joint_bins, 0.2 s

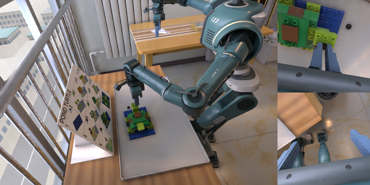R joints 97 52 -81 110 -81 102 -121, 420 -220 255, 0 0 -100, 0 -100 0, 110. L joints 55 54 -53 96 71 -99 58, 472 321 97, 0 0 -100, 41 -91 0, 8. Torso joints 342. Base. Camera 286 943 700, 20 -74 -64, -98 -19 -8

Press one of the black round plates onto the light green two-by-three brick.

128 128 128 128 128 128 128 255 127 129 128 128 128 129 128 0 128 128 128 128
